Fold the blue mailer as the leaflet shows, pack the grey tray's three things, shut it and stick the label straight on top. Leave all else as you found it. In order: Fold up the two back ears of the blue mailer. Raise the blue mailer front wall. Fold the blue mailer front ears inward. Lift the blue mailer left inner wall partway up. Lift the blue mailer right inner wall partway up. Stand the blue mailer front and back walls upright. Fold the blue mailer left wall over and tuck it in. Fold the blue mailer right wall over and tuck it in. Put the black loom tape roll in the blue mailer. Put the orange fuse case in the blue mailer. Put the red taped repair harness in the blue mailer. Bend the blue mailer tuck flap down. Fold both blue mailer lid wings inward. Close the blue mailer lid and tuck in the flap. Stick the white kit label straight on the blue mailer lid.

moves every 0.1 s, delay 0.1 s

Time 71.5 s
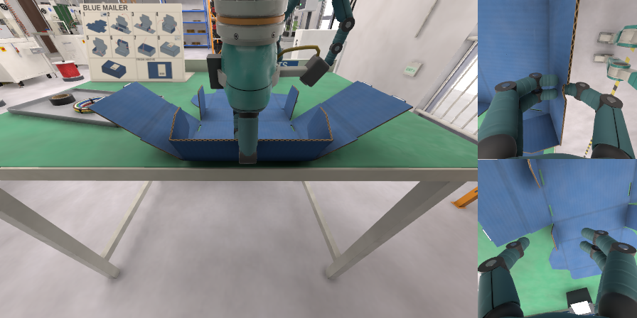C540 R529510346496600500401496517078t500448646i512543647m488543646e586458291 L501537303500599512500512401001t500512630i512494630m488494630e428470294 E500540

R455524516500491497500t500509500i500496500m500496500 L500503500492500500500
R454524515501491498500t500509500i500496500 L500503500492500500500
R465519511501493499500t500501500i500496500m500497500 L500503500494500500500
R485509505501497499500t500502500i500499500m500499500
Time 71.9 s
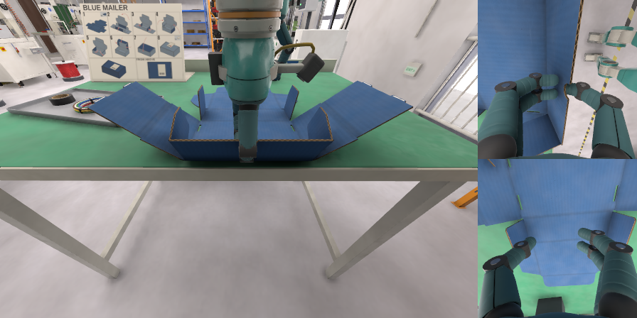C540 R508521353500600499400500501063t500458646i512539647m488539646e555463295 L502537302501600501500501400002t500513630i512494630m488494630e428471294 E500540

R498502502t500503500i500497500m500497500
R501500501t500509499i500494499m500494499
Rt500502500i500499500m500499500 Lt500490494i500506498m500505498
Ri500502500m500502500 Lt500493497i500503500m500502501
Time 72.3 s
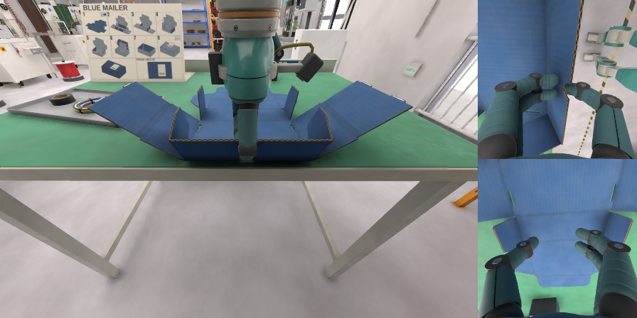C540 R507521353500600500400500501054t500463645i512535646m488535646e554463295 L501537302500600501500501400002t500513630i512494630m488494630e428471294 E500540

Lt500506509i500489512m500488512
Lt500529518i500461520m500465521
Lt500551515i500446516m500447516
Lt500550506i500452505m500450505
Lt500534498i500471498m500466497
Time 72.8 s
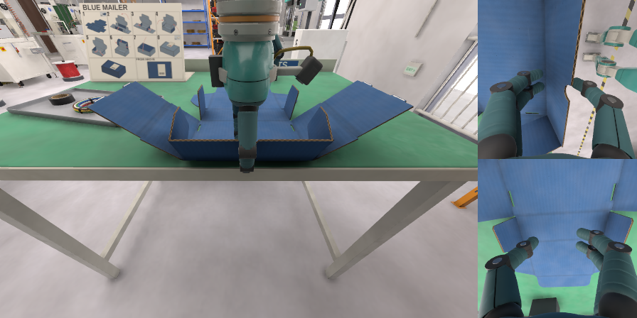C540 R507521353500600500400500501059t500461646i512537646m488537646e554463295 L501538302500600500500500400082t500550649i512451651m488452651e428471294 E500540

Lt500516497i500485497m500482496
Li500490498
Lt500504499
R500512500 L496501502499500500500i500497499
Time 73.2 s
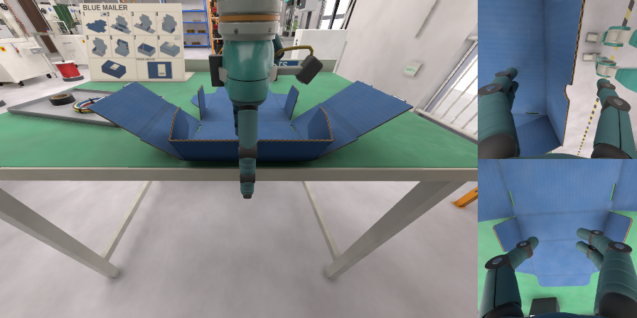C540 R507521353500600500400500501059t500461646i512537646m488537646e554463295 L501538302500600500500500400126t500574646i512427647m488427647e428471294 E500540

R500532501 L489502505498500500500t500501500
R500544501500499500500 L485502507497500500500t500499500
R500543501e493519497 L484502508497500500500
R500534500e493514497 L484502508497500501500
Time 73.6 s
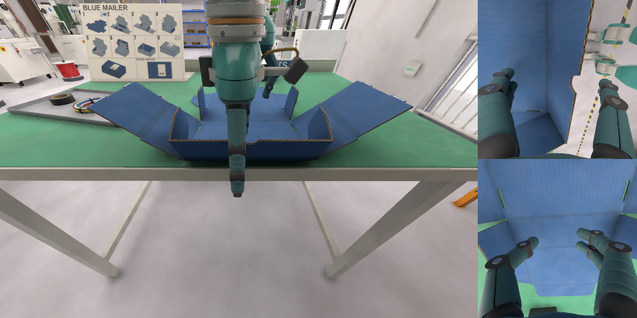C540 R507535354500600500400500500059t500461646i512537646m488537646e552471294 L497538304500600497500497400126t500575646i512426647m488427647e423472293 E500540

R499523500e494511498 L485502508497500501500
R500515500 L488503510497500500500
L494503516
R501507500i500502501m500502501 L499503521
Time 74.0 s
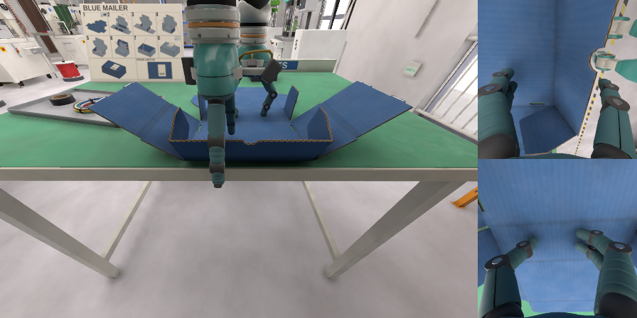C540 R507543354500600501400500500058t500461646i512537646m488537646e550474294 L491539309500600493500493400126t500575646i512426647m488427647e421472293 E500540

L501502522
L500503519
Rm500502501 L499507514
Ri500502501 L499512509t500496502
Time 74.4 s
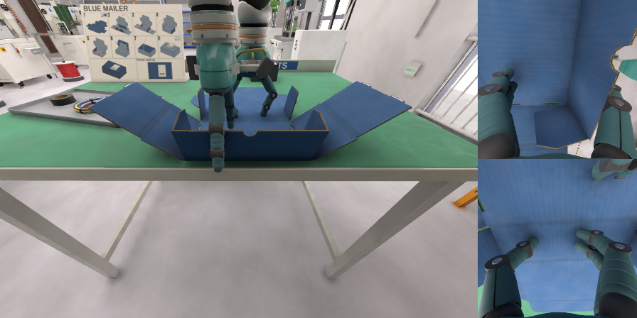C540 R507543354499600501400499500058t500461645i512537646m488537646e551474294 L491540316500600492500492400126t500578644i512426647m488427647e423473293 E500540

Rt500499500m500503501 L500512505e503502500
R501497500i500503501 L500509503t500497501m500499500
R500479500 L500509503
R502461502t500509500i500491500m500491500
